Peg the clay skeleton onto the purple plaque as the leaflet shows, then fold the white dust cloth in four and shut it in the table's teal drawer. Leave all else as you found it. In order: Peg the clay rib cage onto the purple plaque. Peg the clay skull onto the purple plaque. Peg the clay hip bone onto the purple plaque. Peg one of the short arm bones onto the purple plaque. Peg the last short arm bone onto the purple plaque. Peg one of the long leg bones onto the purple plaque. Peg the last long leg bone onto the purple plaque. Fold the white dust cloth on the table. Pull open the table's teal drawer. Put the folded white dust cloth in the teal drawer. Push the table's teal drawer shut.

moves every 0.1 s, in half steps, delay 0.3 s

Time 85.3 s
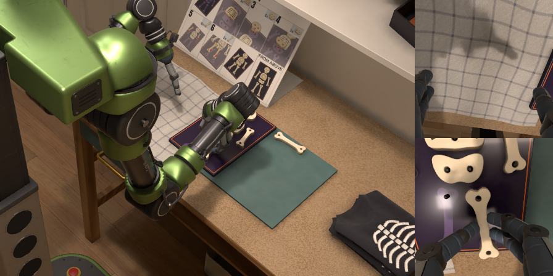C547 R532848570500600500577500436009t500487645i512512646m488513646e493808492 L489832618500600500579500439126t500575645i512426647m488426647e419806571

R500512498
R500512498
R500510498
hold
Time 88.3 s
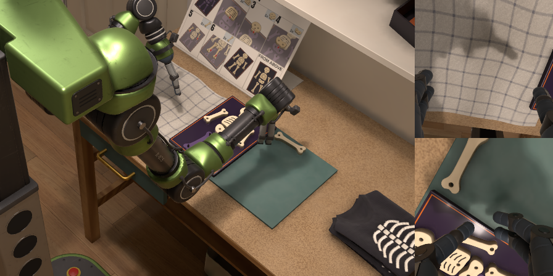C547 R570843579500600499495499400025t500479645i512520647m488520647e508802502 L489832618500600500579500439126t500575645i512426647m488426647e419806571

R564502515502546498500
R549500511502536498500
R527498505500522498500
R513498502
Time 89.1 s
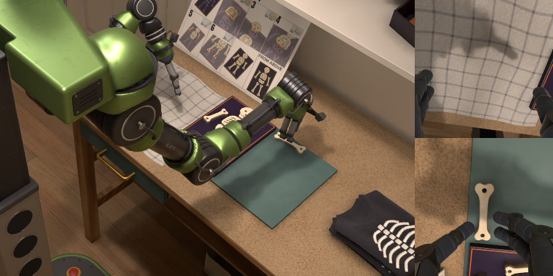C547 R589845584500600500448500414025t500479645i512520647m488520647e517794510 L489832618500600500579500439126t500575645i512426647m488426647e419806571

R496526499502498500500
R496538499
R498540498
R498536498
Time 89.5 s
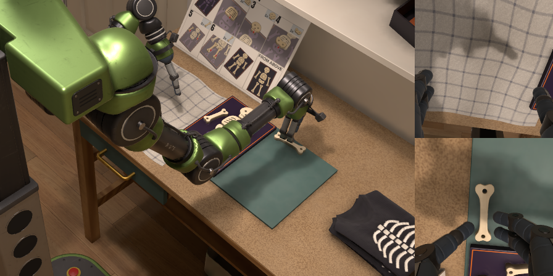C547 R589846584500600499448499415025t500479645i512520647m488520647e517794510 L489832618500600500579500439126t500575645i512426647m488426647e419806571

R498528498
R498518498
hold
hold
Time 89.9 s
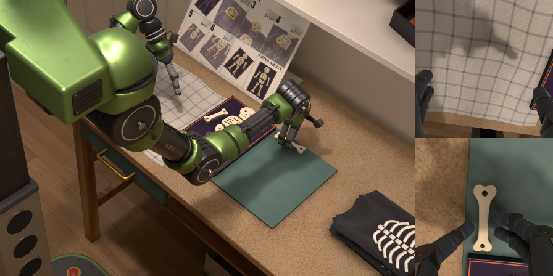C547 R589852584500600500449500414025t500479645i512520647m488520647e517795509 L489832618500600500579500439126t500575645i512426647m488426647e419806571

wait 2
Rt500503500i500496500m500496500
Rt500504500i500495500m500495500
Ri500495500m500495500
Rt500504500i500495500m500495500
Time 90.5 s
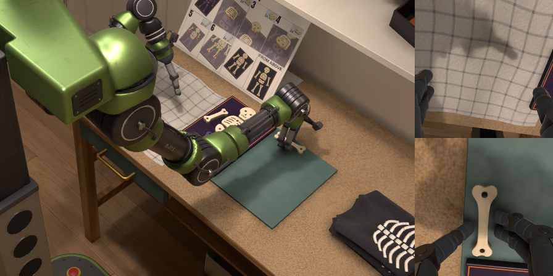C547 R589854584500600500449500414025t500479645i512520647m488520647e517795509 L489832618500600500579500439126t500575645i512426647m488426647e419806571

Rt500504500i500495500m500495500
Rt500504500i500495500m500495500
Rt500501499i500498499m500499499
Rt500505498i500495498m500496498
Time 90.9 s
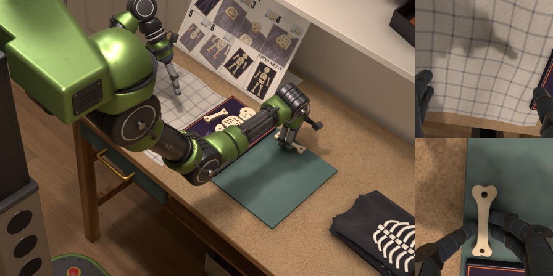C547 R589854584500600500449500414015t500483645i512515647m488515647e517795509 L489832618500600500579500439126t500575645i512426647m488426647e419806571

Rt500510495i500492496m500493496
Rt500511495i500491496m500492497
R500496500t500511496i500491496m500492497
R500486500
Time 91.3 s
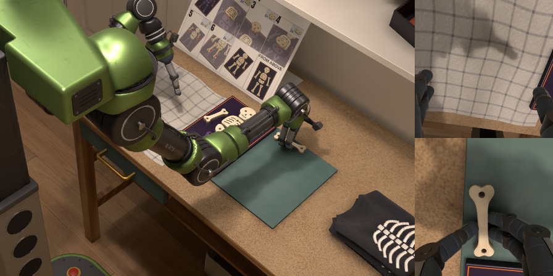C547 R589854584500600500449500414010t500485645i512513646m488512646e517795509 L489832618500600500579500439126t500575645i512426647m488426647e419806571

R498474498
R494450499500498500500i500491497
R483436497500492500500
R459440497500478500500
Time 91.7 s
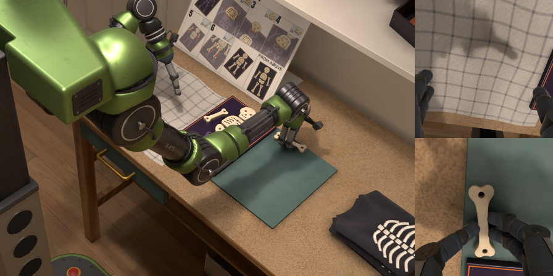C547 R589853584500600500449500414009t500486644i512512646m488512646e517795509 L489832618500600500579500439126t500575645i512426647m488426647e419806571

R432458494500462500500
R411478492500450500500
R403492491500446500500
R401500492500444500500
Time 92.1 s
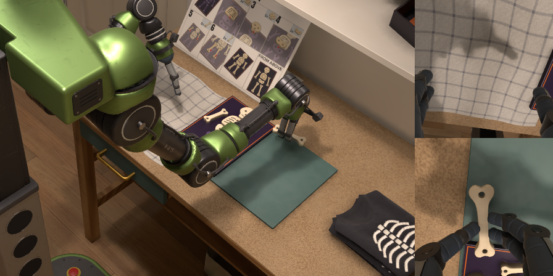C547 R586844583500600500454500411009t500487644i512513646m488512646e516796509 L489832618500600500579500439126t500575645i512426647m488426647e419806571

R401504492500444502500
R401504492498444502500
R401504492498444502500
R399504492500444500500
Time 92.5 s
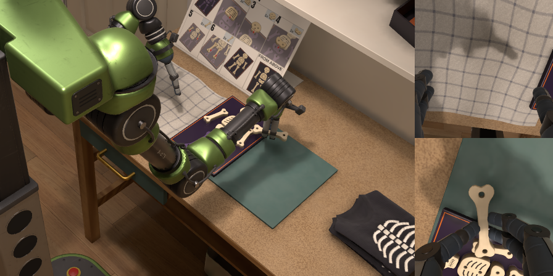C547 R571843582501600500482500402009t500487644i512513646m488512646e508801504 L489832618500600499579500439126t500575645i512426647m488426647e419806571

R399504492500442500500
R399506492500442500500
R401506492500442502500
R401506492500444502500
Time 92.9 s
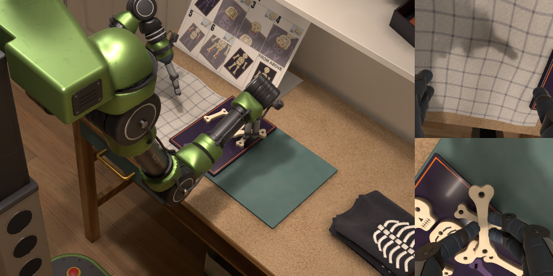C547 R555844581500600500514500401009t500487644i512513646m488512646e502804500 L489832618500600499579500439126t500575645i512426647m488426647e419806571

R401504492500444502500
R401504492500444500500
R405504493500446500500
R420504494498456500500
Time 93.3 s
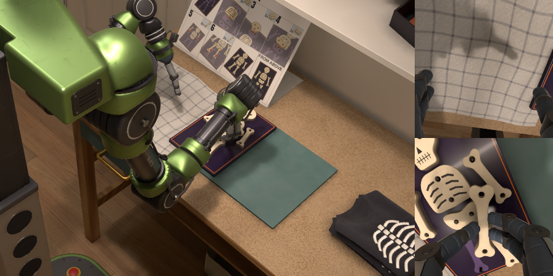C547 R539845580500600500544500410009t500487644i512513646m488512646e496807497 L489832618500600499579500439126t500575645i512426647m488426647e419806571

R440502495498466502500
R463502497
R481500497500490502500
hold
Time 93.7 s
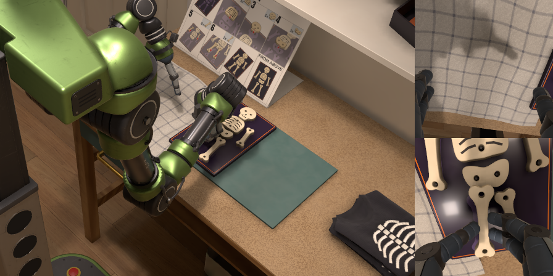C547 R525846579501600500567500426009t500487644i512513646m488512646e491808494 L489832618500600500579500439126t500575645i512426647m488426647e419806571

hold
hold
R500500498500504500500t500509496i500490496
R499502496500510500500
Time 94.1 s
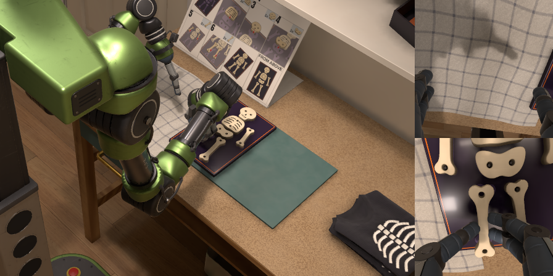C547 R521846578500600500572500431009t500487644i512513646m488512646e490808494 L489832618500600499579500439126t500575645i512426647m488426647e419806571

R499506496500514500500
R499508496500514500500
R499510496
R500512498
R500512498
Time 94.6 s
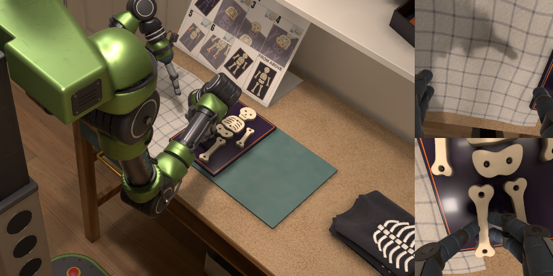C547 R521847578500600500569500427009t500487644i512512646m488512646e490808493 L489832618500600499579500439126t500575645i512426647m488426647e419806571

R500512498
R500512498
R500512498
hold
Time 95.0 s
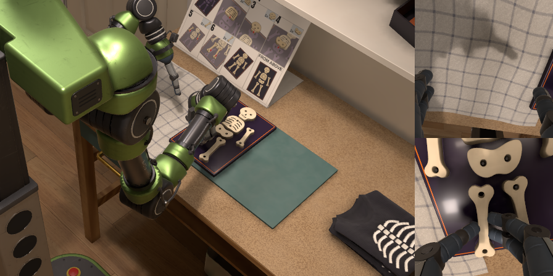C547 R522849578500600500566500425009t500487644i512512646m488512646e489809492 L489832618500600499579500439126t500575645i512426647m488426647e419806571

R498504498
hold
hold
R500500498t500505498i500495498m500496499 L506500511
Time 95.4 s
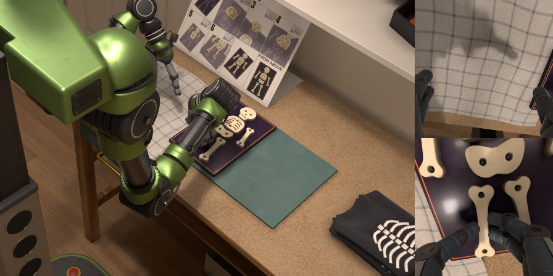C547 R522851578500600500567500425009t500486644i512512646m488512646e489809492 L489832618500600499579500439126t500575645i512426647m488426647e419806571

R500498498t500501500i500500501m500499500 L515502526
Rt500499500i500502500m500502500 L532506553
R500496498t500497500i500503500m500503500 L544508575
R500490498t500497500i500504500m500504500 L553510590
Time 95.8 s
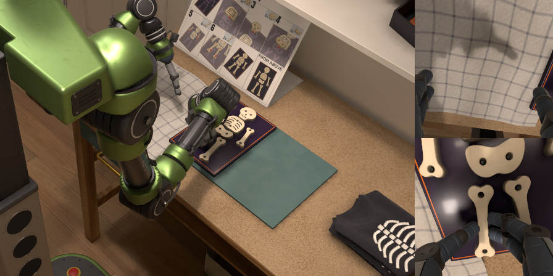C547 R522851578500600500566500425009t500486644i512512646m488512646e489809492 L490832619500600499579500439126t500575645i512426647m488426647e419806571

R500482498 L556510595
R500466500i500503500m500503500 L559508597
R496454501t500499500i500503500m500503500 L556508593
R487446508t500498500 L547506579
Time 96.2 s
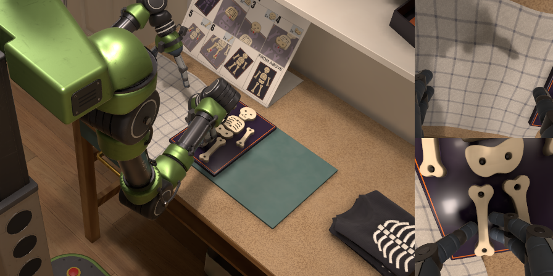C547 R522850578500600500567500425016t500483645i512515646m488515646e489809492 L497833631499600499579500439126t500575645i512426647m488426647e425801579

R477446518t500498500 L535504559504500497500
R473454521t500498501 L520502533
R473466521 L509500515
R482480513
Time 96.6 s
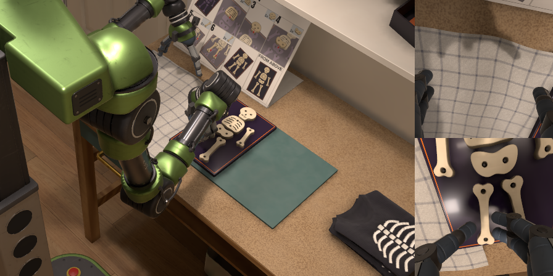C547 R521843579500600500566500425020t500481645i512518646m488518646e490809493 L505835645499600499579500439126t500575645i512426647m488426647e434792591

hold
L500498498500500500500
hold
hold
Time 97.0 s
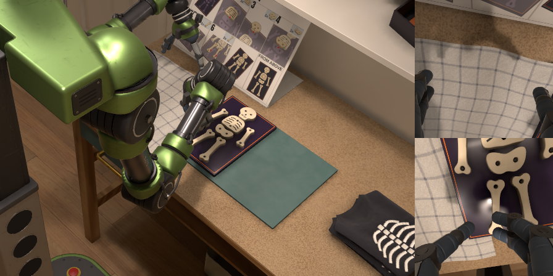C547 R517838582500600500567500425022t500479646i512519646m488518646e490808496 L507835649500600500579500439126t500575645i512426647m488426647e437789594

hold
hold
hold
L500498498
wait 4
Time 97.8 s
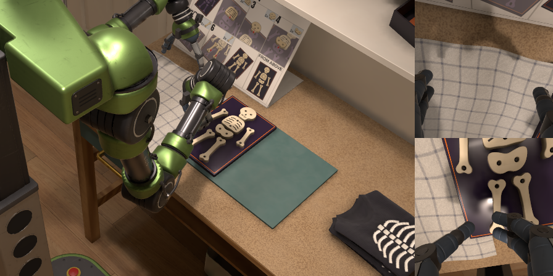C547 R517838582500600500567500425022t500479646i512519646m488518646e490808496 L507835649500600500579500439126t500575645i512426647m488426647e437789594

hold
hold
hold
L500498498
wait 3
Rt500498501i500503501m500503501
Rt500484504i500516504m500516504
Rt500468504i500536504m500531504
Rt500456501i500543501m500546501
Rt500461497i500540497m500538498
Rt500474495i500526495m500528495
Rt500487496
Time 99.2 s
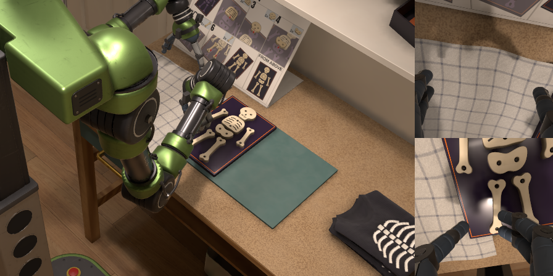C547 R517838582500600500567500425050t500466649i512533650m488532650e490808496 L507835649500600500579500439126t500575645i512426647m488426647e437788594

Ri500505498
hold
R490500500t500508500i500492500m500492500 L501502494t500491500i500509500m500509500
R472502505t500512500i500488500m500487500 L508508488t500488500i500512500m500512500
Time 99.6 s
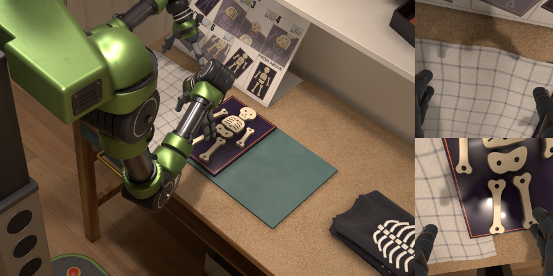C547 R517838582500600500567500425126t500427646i512572647m488571647e490808496 L507835649500600500579500439126t500575645i512426647m488426647e437788594

R444506514t500512500i500489500m500488500 L513518481500502500500t500489500i500511500m500511500
R411510525502502500500t500511499i500490499m500489499 L518526476t500489499i500511499m500511499
R384514532t500511500i500489500m500488500 L521534472500504500500t500489500i500511500m500511500
R368514535502502500500t500511500i500489500m500488500 L525542469500504500500t500489500i500511500m500511500
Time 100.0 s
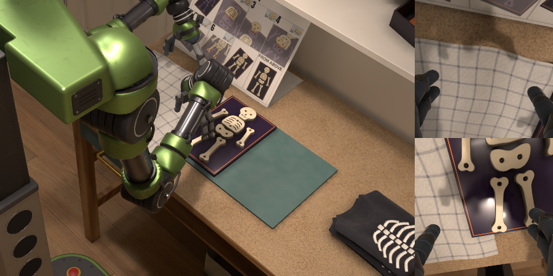C547 R515838583500600500567500425113t500434646i512564647m488563647e489808496 L508836648500600500579500439113t500566646i512436647m488436647e437789594

R362516536500502500500t500512500i500488500m500487500 L525548471t500488500i500512500m500512500
R360516536500502500500t500512500i500489500m500489500 L518552476t500489500i500512500m500512500
R364520535t500505500i500490500m500495500 L513550483502502500500t500497500i500502500m500502500
R372526534502502500500t500505500i500495500m500496500 L506546489t500487499i500510500m500510500
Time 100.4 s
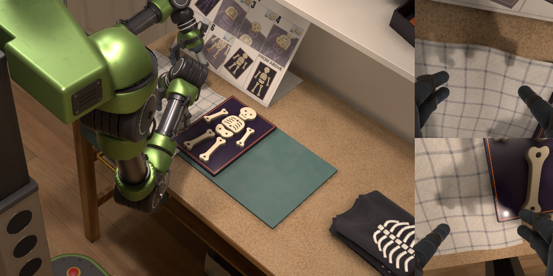C547 R497840588500600500566500425087t500447646i512552647m488550647e485809495 L512842644500600500578500437088t500553646i512448647m488448647e438789592

R395538527t500502500i500499500m500498500 L503542493t500499500i500501500m500501500
R428552517t500507500i500497500m500494500 L499536496t500488499i500510499m500510499
R461560507t500502500i500498500m500498500 L500528498t500501500i500501500m500501500
R484560501t500506500i500494500m500495500 L500522498
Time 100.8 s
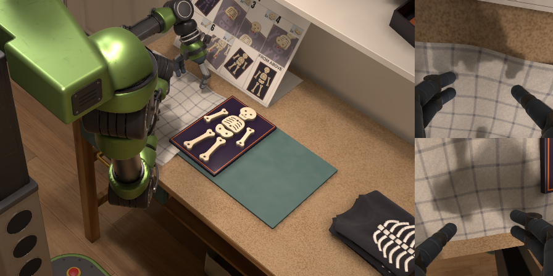C547 R476844593501600500565499424070t500456646i512542647m488542646e480809496 L514850641500600500577500436068t500542645i512458647m488458647e440789591

R494548499t500499500i500500499m500502500 L500514498i500497500m500497500
R498532498t500498500i500501500 L500510498i500498500m500498500
R500516498
L499506496
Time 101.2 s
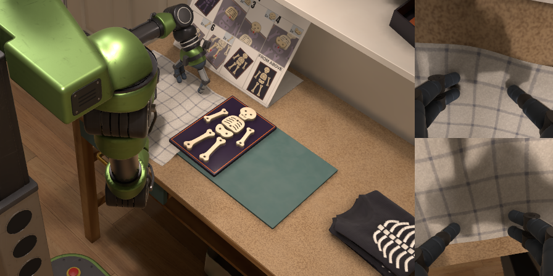C547 R469853595501600500565499424061t500461646i512539647m488538647e478809496 L514855641500600500577500436063t500541645i512461647m488461647e440789591

R505506493 L505506493t500502500
R512506486 L510506486
R518506478t500497500i500502500m500502501 L516506479i500499500
R526506473m500504501 L524506473t500503501
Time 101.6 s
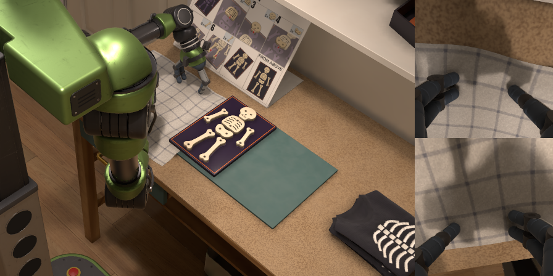C547 R469856595501600500565500424063t500460646i512540646m488540646e478809496 L514856641500600501577500436064t500541645i512460646m488460646e440788591

R529506470i500505500m500506501 L527506469t500504501
R527506471t500501500m500509501 L525504469
R522506474i500506501m500510501 L518506474t500497500i500503500m500504500
Rm500511501 L511506482t500493499i500506500m500507500
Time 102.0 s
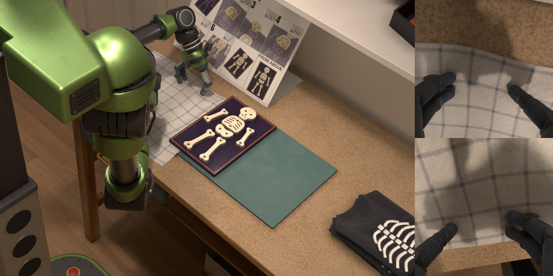C547 R471856593501600501565500424063t500456646i512538646m488535646e478809494 L516856639500600501577501436069t500541645i512456646m488454646e441788591

R508506488t500502500i500507501m500512501 Lt500492499i500507500m500508500
Rt500501500i500507501m500511501 Lt500495499i500506500m500508500
Ri500507501m500510501 Lt500498500
Rm500510501 Lm500507500
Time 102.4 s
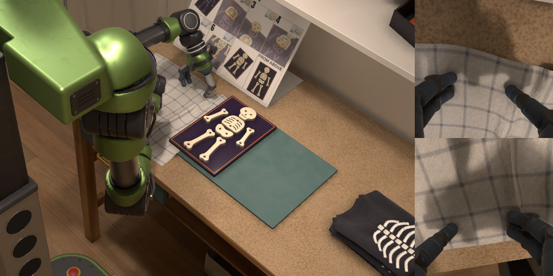C547 R474856590501600500565500424064t500457646i512539646m488538646e479810491 L519856636500600501577501436064t500536645i512457646m488453646e442788589

Lt500501500i500505500m500506500
Rt500503500i500500501m500502500 L501504494t500500501i500506500m500507500
R505506493t500505500i500496500m500497500 Lt500491498i500513499m500514499
Ri500495500m500495500 Lt500480494i500521497m500523497
Rt500505500i500495500m500495500 L501506494t500472490i500527495m500528495
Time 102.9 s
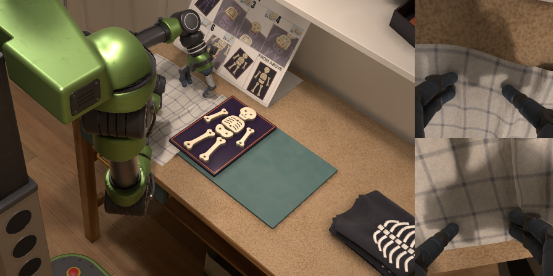C547 R474856590501600500565499424066t500458646i512541647m488541647e479810491 L519856636500600501577501436059t500532645i512458646m488455646e443788589

R501504496t500505500i500495500m500495500 Lt500476491i500525495m500527495
Rt500505500i500495500m500495500 Lt500483494i500519496m500520496
Rt500505500i500495500m500495500 Lt500513509i500494504m500494504
R500500498500500500500t500505500i500495500 L498498498500500500500t500513510i500496505m500495505
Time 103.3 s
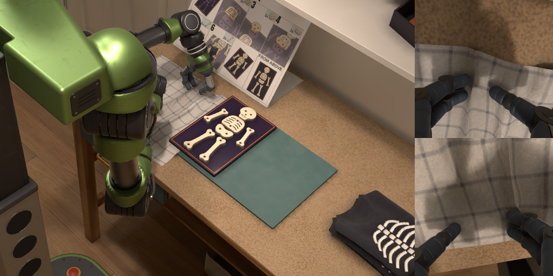C547 R474856590501600500565499424059t500461646i512537647m488538647e479810491 L520856636500600501577501436016t500511638i512479643m488476643e443788589

Rt500505500i500495500 L498498498t500516508i500497504m500497504
Rt500505500i500495500m500495500
Rt500505500i500494500m500495500 Lt500506502i500502501m500502501
Rt500506500i500494500m500495500 Li500502501m500502501
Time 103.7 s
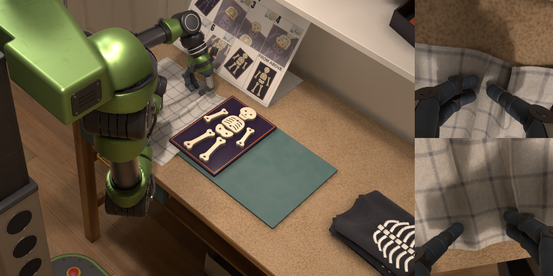C547 R474855590501600500565500424052t500465646i512533647m488536647e479810491 L520856635500600501577501436012t500513643i512485645m488483645e443788589

Rt500506500i500494500m500495500 Li500502501m500502501
R502506498t500506500i500494500m500495500 L498508498i500503501m500503501
R502510498t500506500i500494500m500495500 L498510498502500502500i500504501m500503501
Rt500506500i500494500m500495500 Li500504500m500504500
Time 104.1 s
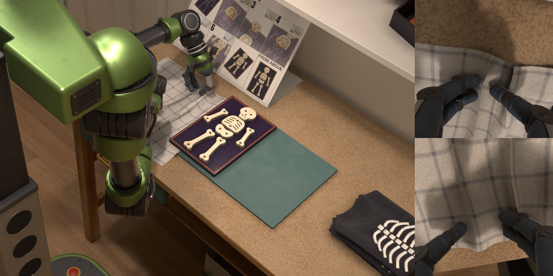C547 R474855590501600500565500424043t500469646i512527647m488532647e479810491 L520856636500600501577501436012t500516644i512488646m488486646e443788589

R504508497t500501499i500494499 L499508496i500505500m500505500
Rt500501499i500494499m500499499 Li500506500m500505500
Ri500494500 Lm500505500
Rt500501500m500499500 Lt500493498i500507497m500507497
